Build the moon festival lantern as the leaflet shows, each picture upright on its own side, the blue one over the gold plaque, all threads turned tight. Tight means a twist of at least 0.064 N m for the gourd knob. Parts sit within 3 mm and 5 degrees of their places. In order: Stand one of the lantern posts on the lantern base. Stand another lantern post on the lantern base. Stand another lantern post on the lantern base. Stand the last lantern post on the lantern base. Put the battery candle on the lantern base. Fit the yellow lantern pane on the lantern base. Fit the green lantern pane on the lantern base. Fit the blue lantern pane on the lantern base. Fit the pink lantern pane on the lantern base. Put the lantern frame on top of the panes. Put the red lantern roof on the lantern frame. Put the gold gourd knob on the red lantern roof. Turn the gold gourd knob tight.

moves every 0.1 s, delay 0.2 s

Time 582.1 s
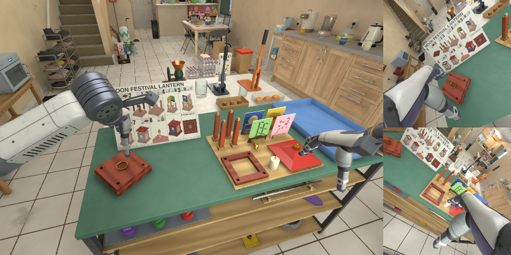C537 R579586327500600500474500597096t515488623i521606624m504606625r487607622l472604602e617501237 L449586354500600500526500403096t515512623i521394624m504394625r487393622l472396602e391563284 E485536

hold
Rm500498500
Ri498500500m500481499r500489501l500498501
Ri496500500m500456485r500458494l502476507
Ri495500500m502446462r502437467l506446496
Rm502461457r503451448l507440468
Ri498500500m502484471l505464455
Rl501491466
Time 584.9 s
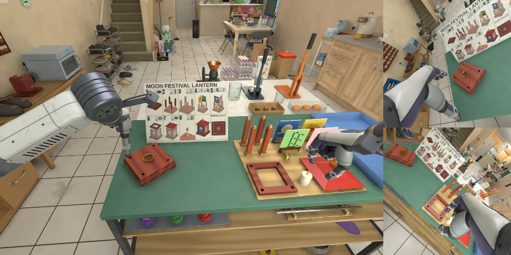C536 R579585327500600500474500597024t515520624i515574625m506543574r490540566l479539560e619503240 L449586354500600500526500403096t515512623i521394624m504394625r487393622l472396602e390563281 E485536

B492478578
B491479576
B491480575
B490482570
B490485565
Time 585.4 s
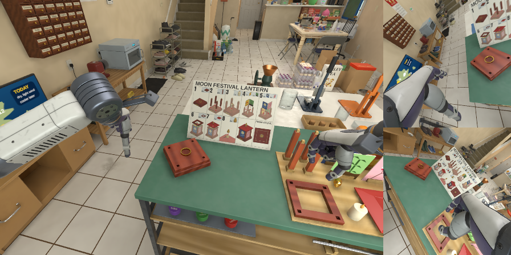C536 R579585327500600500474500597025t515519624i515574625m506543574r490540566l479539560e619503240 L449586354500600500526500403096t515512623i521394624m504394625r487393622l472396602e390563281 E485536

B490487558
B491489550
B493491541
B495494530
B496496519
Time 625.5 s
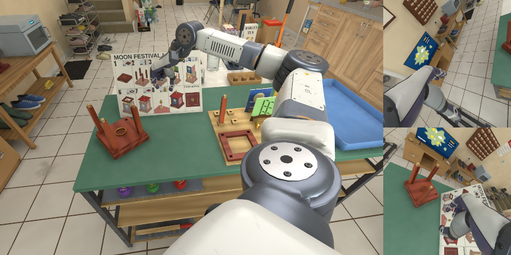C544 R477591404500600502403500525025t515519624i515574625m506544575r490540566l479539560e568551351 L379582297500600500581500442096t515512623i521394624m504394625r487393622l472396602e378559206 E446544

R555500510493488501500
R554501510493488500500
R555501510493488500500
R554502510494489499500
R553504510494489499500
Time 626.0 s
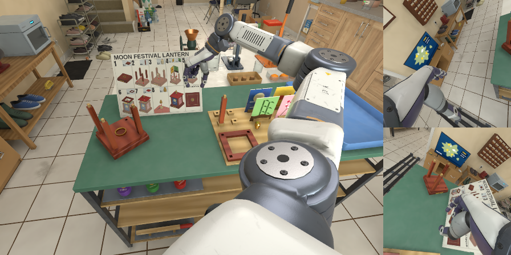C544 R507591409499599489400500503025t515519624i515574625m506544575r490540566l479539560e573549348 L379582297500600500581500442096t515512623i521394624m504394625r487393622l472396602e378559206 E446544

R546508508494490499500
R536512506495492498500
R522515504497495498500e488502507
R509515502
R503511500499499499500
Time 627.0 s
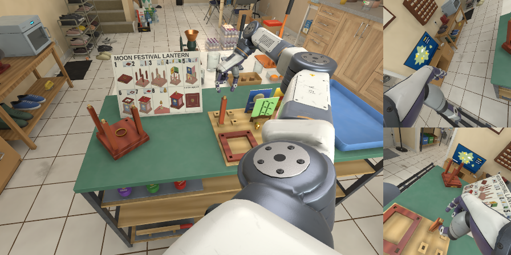C544 R532600413503598479401500485025t515519624i515574625m506544575r490540566l479539560e567552351 L379583297500600500581500442096t515512623i521394624m504394625r487393622l472396602e378560206 E446544

hold
R500504500
R500509500
R501516500501500500500
R500522500
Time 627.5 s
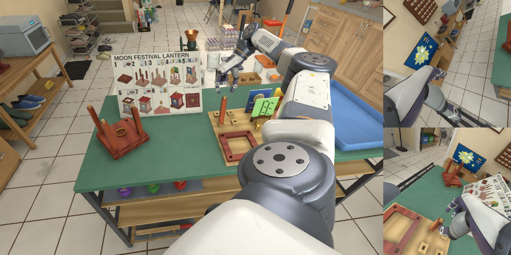C544 R532602413503598479401500485025t515519624i515574625m506544575r490540566l479539560e567552351 L379583297500600500581500442096t515512623i521394624m504394625r487393622l472396602e378560206 E446544

R500525500
R500525500500500499500
R500518500
R500512500
hold
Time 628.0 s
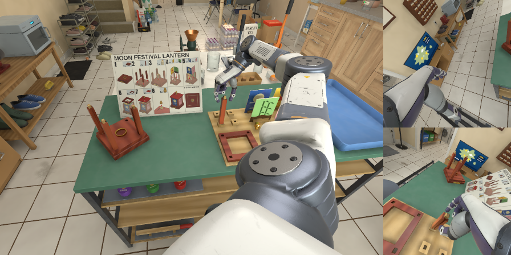C544 R532614413504598479401501485025t515519624i515574625m506544575r490540566l479539560e566555352 L379583297500600500581500442096t515512623i521394624m504394625r487393622l472396602e378560206 E446544

hold
R500500500
Rt500512500i500489500
hold
Rt500511500i500489500
Rt500503499i500495499m500500499l500500499
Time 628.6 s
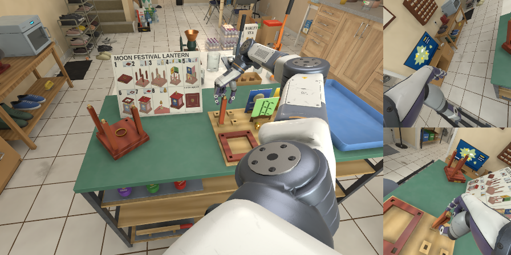C544 R533615413504598480401501485016t515525624i515568626m506544575r490540566l479539560e566555352 L379583297500600500581500442096t515512623i521394624m504394625r487393622l472396602e378560206 E446544

Rt501510497i502489497m500500497r500500498l501501498
Rt502517494i503483494r500500497l501500497
R500497500t502518494i503483494m500500497r500500497l501500497
R500493500t502519494i503483494m500500497r500500497
R500485500t502518494m500500497r500500497l501500497
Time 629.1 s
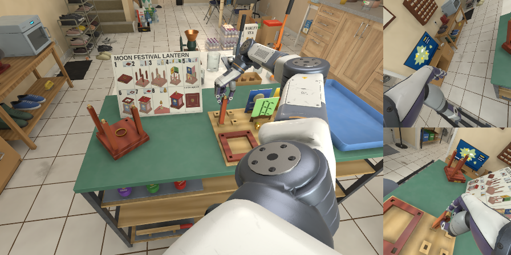C544 R532615413504598480401501485006t515532624i516561625m506544572r490540563l479539557e566555352 L379583297500600500581500442096t515512623i521394624m504394625r487393622l472396602e378560206 E446544

R500477499i502482493m500500497r500500497
R500475500m500500497r500500497l500500498
R500482500m500500497r500501497l500500498
R499489500
Rt503518494m500500497l500501499
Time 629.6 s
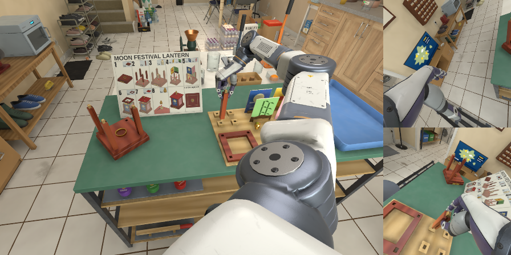C544 R532605413504598480401501485006t515532624i516561625m506544567r491540559l479539554e568553351 L379583297500600500581500442096t515512623i521394624m504394625r487393622l472396602e378560206 E446544

Rm500500497r499501499l500501499
hold
hold
R494498500500504500500m500501499r500501499l500501499
R486496500500509500500
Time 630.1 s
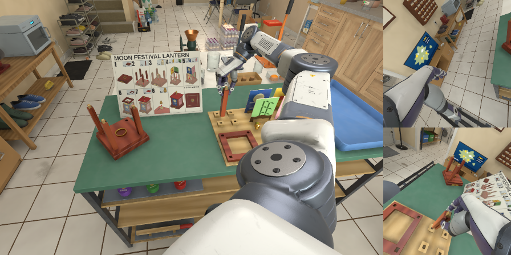C544 R532604413504598480401501485006t515532624i516561625m507544563r490541557l479540552e568552351 L379583297500600500581500442096t515512623i521394624m504394625r487393622l472396602e378560206 E446544

R476497500500517500500
R467499500500524500500
R461500499500528500500
R458500499501529501500
R457500499501529501500e511495493
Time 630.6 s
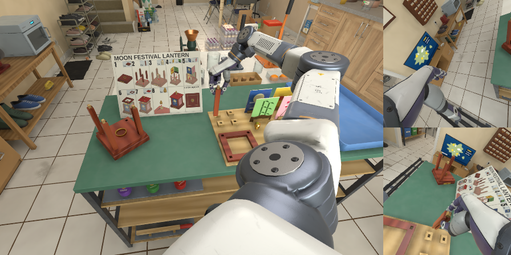C544 R518603413498598479402502518006t515532624i516561625m507545563r490542556l478541551e574549347 L379583297500600500581500442096t515512623i521394624m504394625r487393622l472396602e378560206 E446544

R457500499500530501500e506499496
R457499499500530500500e502500499
R457499499500530500500e496502503
R456500499501530500500
R457500498501530500500
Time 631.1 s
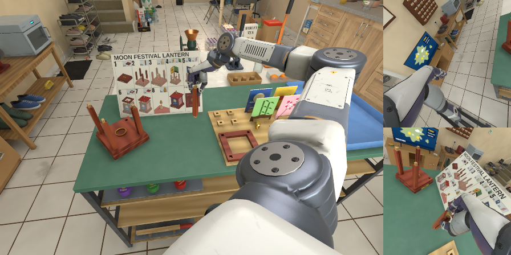C544 R497602412488598482422502563006t515532624i516561625m507545563r490542556l478541551e576548346 L379583297500600500581500442096t515512623i521394624m504394625r487393622l472396602e378559206 E446544

R457500498500530501500
R457500499500530501500
R456500500501530500500
R456499500501530500500e456517519
R456499499500530500500e450513518
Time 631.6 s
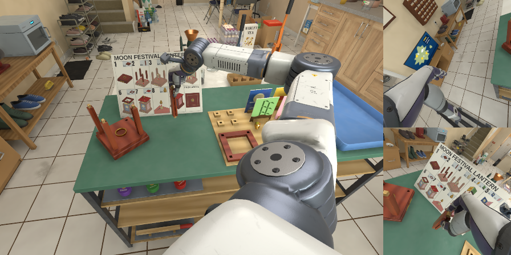C544 R474602412480598491466501594006t515532624i516561625m507545563r490542556l478541551e563555354 L379583297500600500581500442096t515512623i521394624m504394625r487393622l472396602e378559206 E446544

R457499499500530500500e442515516
R457500498500530500500e438515512
R456501498500530499500e431511508
R456500499500530499500
R456501499500530500500
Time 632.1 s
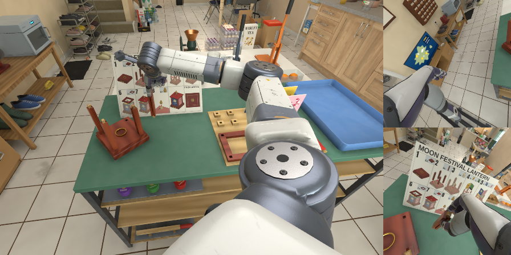C544 R450602412478597503520501598006t515532624i516561625m507545563r490542556l478541551e532562361 L379583297500600500581500442096t515512623i521394624m504394625r487393622l472396602e378560206 E446544

R456501498500530500500
R458501498500529499500
R463502498500525499500
R471505498501519499500
R484507499501511500500
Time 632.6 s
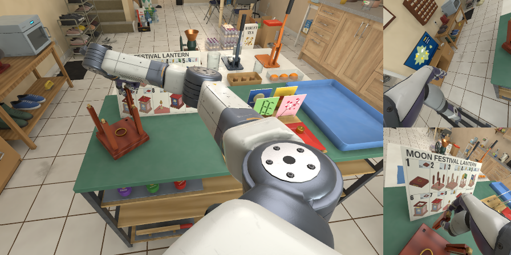C544 R428602412483598514567501574006t515532624i516561625m507545563r490542556l478541551e492563354 L379583297500600500581500442096t515512623i521394624m504394625r487393622l472396602e378559206 E446544

R495507500500505500500
R501504501
hold
hold
hold
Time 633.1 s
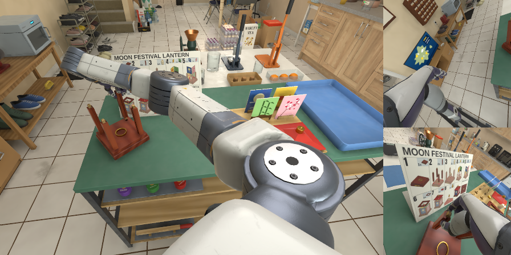C544 R422605411486598516578501563006t515532624i516561625m507545563r490542556l478541551e482562349 L379583297500600500581500442096t515512623i521394624m504394625r487393622l472396602e378560206 E446544

hold
hold
hold
R500502500500499500500
R500504500500498500500
R500504500
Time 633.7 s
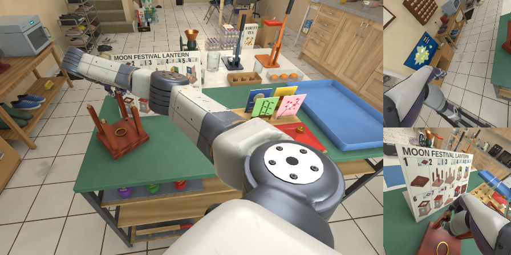C544 R422605411486598516577501563006t515532624i516561625m507545563r490542556l478541551e483562349 L379583297500600500581500442096t515512623i521394624m504394625r487393622l472396602e378560206 E446544

R500505500500499500500
R500508500
R500510500
R500509500
R500507500
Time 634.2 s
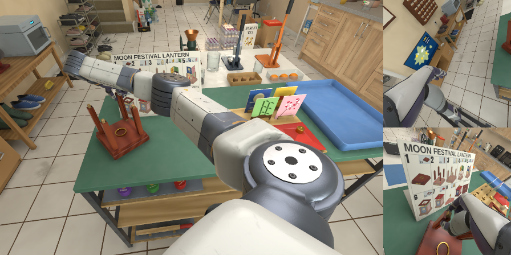C544 R422609412485598516576501565006t515532624i516561625m507545563r490542556l478541551e484564349 L379583297500600500581500442096t515512623i521394624m504394625r487393622l472396602e378560206 E446544

hold
hold
hold
hold
R500502500t502509497i501491497
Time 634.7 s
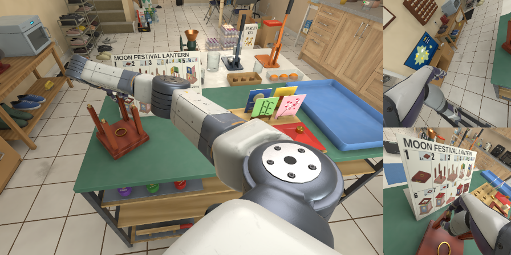C544 R422611412485598516576501565006t515532624i516561625m507545563r490542556l478541551e483565349 L379583297500600500581500442096t515512623i521394624m504394625r487393622l472396602e378560206 E446544

Rt499500500i500500501
Rt500498500i500502500
Rt500496500i500504500
Rt500491500i500508499m500500502r500499502l500499502
Rt500491500i500508500m500499507l501498503
Rt500494500m500498507r500499506l500499505
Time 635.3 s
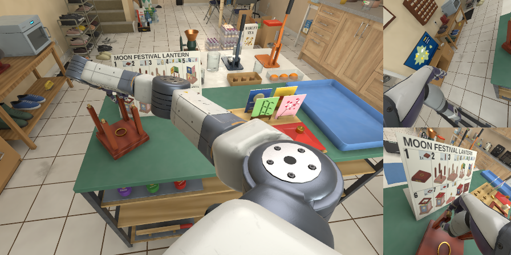C544 R422611411485598516576501565014t515527624i516567625m507545563r490542557l478541552e484565349 L379583297500600500581500442096t515512623i521394624m504394625r487393622l472396602e378560206 E446544

Ri499502500m500499507r500499504
R500496500i499501500m500500505l500500502
R500490500r500500502l501500502
R500480500r500500502
R500469500m500500501r500500502l500500502
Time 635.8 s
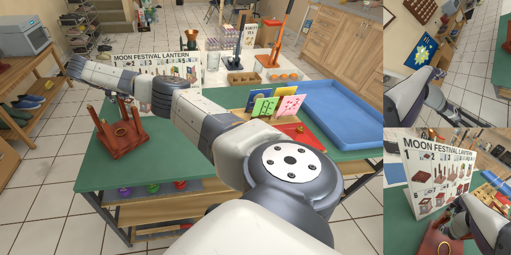C544 R422609411485598516576501565022t515521624i515572625m507543573r490540562l478539557e484564349 L379583297500600500581500442096t515512623i521394624m504394625r487393622l472396602e378559206 E446544

R500467500r500500502l500500502e501481503
R500475500r500500502
R500485500
hold
hold
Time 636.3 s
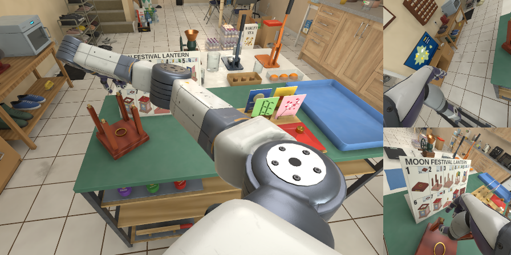C544 R422596411485598516576501565022t515521624i515572625m507543574r490540566l478539559e484557351 L379583297500600500581500442096t515512623i521394624m504394625r487393622l472396602e378560206 E446544

hold
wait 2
Rt500497501i501505501m499500504
Rt500487502i502515502m498505523
Rt500476501i504525501m498527543
Rt500474499i505523499m501552544
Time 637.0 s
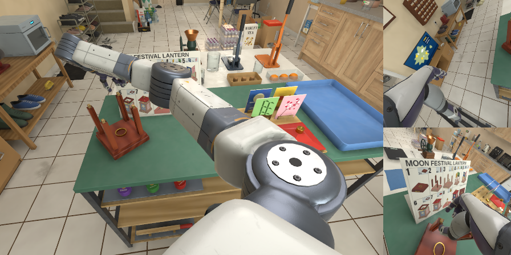C544 R422596411485598516576501565037t515512626i517584627m504544590r490540566l478539559e484557350 L379583297500600500581500442096t515512623i521394624m504394625r487393622l472396602e378560206 E446544

Rt500480497i503516497m502551525
Ri504508498m501535506
Ri503504499m500517500
hold
Rt500502501i501499501m500500499
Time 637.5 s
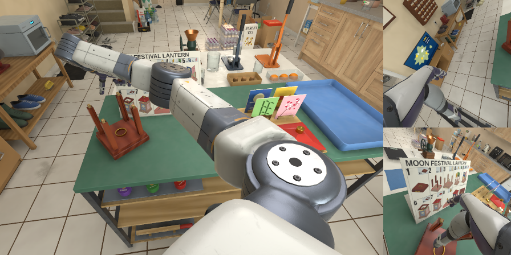C544 R422596411485598516576501565096t515488623i523606624m506604626r490540566l478539559e484557350 L379583297500600500581500442096t515512623i521394624m504394625r487393622l472396602e378560206 E446544

R504500499t500516501i500488501m500488499
R511500498500499500500t500511501i500488501
R525500495499498499500t500512500i500488500m500487500
R539500492498497499500i500489500m500487501
R548500491498496498500i500496500m500495500
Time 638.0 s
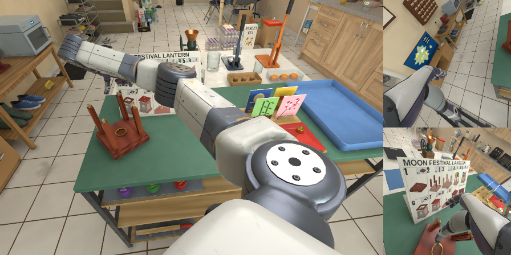C544 R427596410486598516575500566077t515501626i523592625m506593625r490540566l478539559e491559354 L379583297500600500581500442096t515512623i521394624m504394625r487393622l472396602e378560206 E446544

R552500490497495498500t500504499i500496500m500495500
R553499488497495498500t500501500i500497500m500497500e559503511
R553500488497496497500t500508501i500493500m500493500r500500498l500500498e558498507
R553500488497496497500t500502500i500499500m500499500r499500500l501500500
R553500488497496497500t501510499i500496499m500496499r500500499l501500499
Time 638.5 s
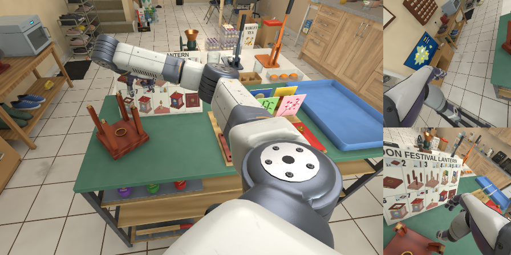C544 R456596404488599511569500572057t515509625i523582626m506581625r490540565l478539558e521562361 L379583297500600500581500442096t515512623i521394624m504394625r487393622l472396602e378560206 E446544

R554500488497495497500t500500499i500502500m500502500r500500501l500500501
R553500489497495498500t500499500
R553500489497496498500r500500501
R553500489497496497500
R553500489498495497500
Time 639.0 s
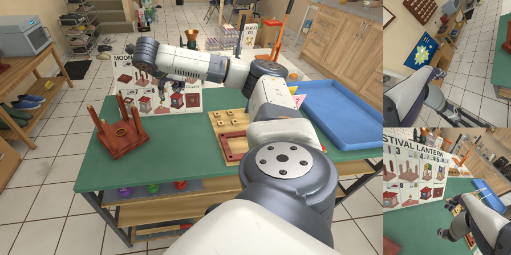C544 R485596397492599506563501578058t515510625i523583626m506583625r490540566l478539559e551559358 L379583297500600500581500442096t515512623i521394624m504394625r487393622l472396602e378560206 E446544

R553500488498495497500
R553499488498496497500
R552499488497496497500
R552500488497496497500e543475465
R553500489498496497500e542477460
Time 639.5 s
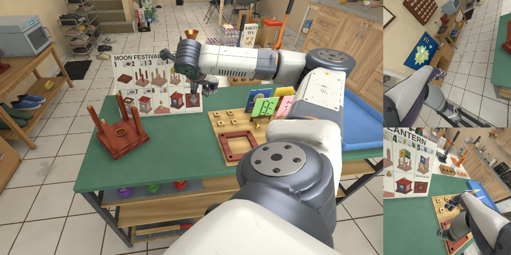C544 R511596391496600502557500582058t515510625i523583626m506583625r490540566l478539559e578546344 L379583297500600500581500442096t515512623i521394624m504394625r487393622l472396602e378560206 E446544

R553500489498495498500
R552501489498495498500
R552507488499496497500
R551514488499496497500
R549522489498496497500e519487460
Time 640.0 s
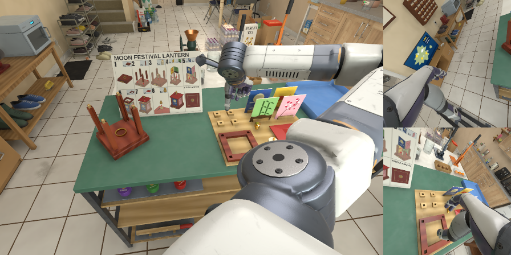C544 R539597385501600499549500587058t515510625i523583626m506583625r490540566l478539559e597533321 L379583297500600500581500442096t515512623i521394624m504394625r487393622l472396602e378560206 E446544

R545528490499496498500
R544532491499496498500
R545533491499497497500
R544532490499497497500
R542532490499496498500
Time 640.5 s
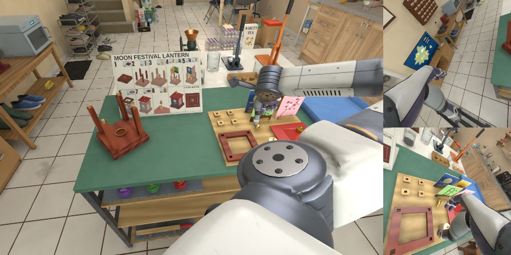C544 R564612379506600497543501590058t515510625i523583626m506583625r490540566l478539559e603527304 L379583297500600500581500442096t515512623i521394624m504394625r487393622l472396602e378560206 E446544

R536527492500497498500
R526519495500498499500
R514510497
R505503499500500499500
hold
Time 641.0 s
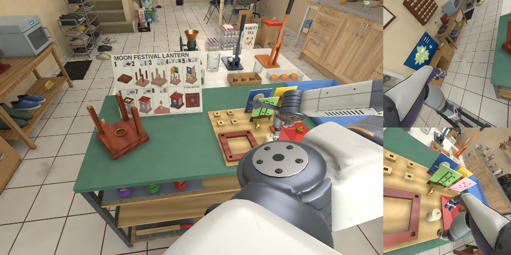C544 R581624376508600496538501592058t515510625i523583626m506583625r490540566l478539559e605527299 L379583297500600500581500442096t515512623i521394624m504394625r487393622l472396602e378560206 E446544

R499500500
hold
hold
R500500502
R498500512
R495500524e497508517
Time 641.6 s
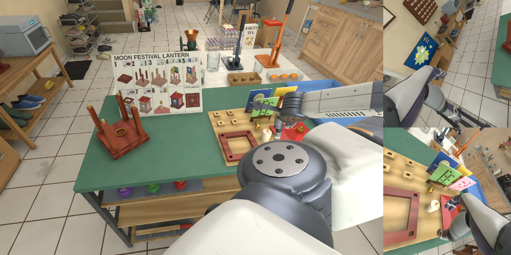C544 R581624375509599496539500592058t515510625i523583626m506583625r490540566l478539559e605527299 L379583297500600500581500442096t515512623i521394624m504394625r487393622l472396602e378560206 E446544

R494500530
R494500528
R497500517
hold
hold
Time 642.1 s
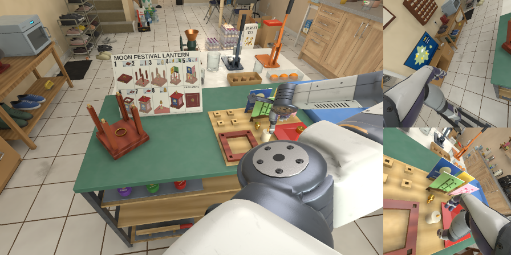C544 R579624388509599496539500592058t515510625i523583626m506583625r490540566l478539559e603530308 L379583297500600500581500442096t515512623i521394624m504394625r487393622l472396602e378559206 E446544

hold
hold
hold
R500503500
R500507500
